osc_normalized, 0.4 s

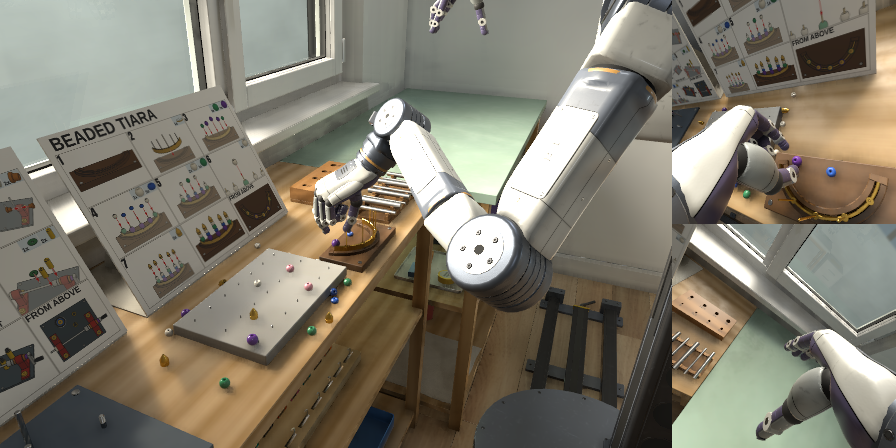R 431 -281 356, 0 0 -100, 100 0 0, 96, tips 15 -12 123, 21 106 124, 4 106 125, -13 107 122, -28 104 102. L 498 214 56, 6 -8 -99, -82 -58 0, 12, tips 15 -27 124, 15 -65 125, 6 -44 74, -10 -40 66, -21 -39 59. Base. Camera 113 969 475, 41 -80 -44, -89 -45 -1

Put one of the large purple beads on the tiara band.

[0.000, 0.000, 0.000, 0.000, 0.000, 0.000, -1.00, 0.000, 0.000, 0.000, 0.000, 0.000, 0.000, 0.000, 0.000, 0.000, 0.000, 0.000, 0.000, 0.000, 0.000, 0.000, 0.002, 0.002, -0.115, 0.000, 0.000, 0.000, 0.74, 0.000, 0.000, 0.000, 0.000, 0.000, 0.000, 0.000, 0.000, 0.000, 0.000, 0.000, 0.000, 0.000, 0.000, 0.000, 0.000, 0.000, 0.000]
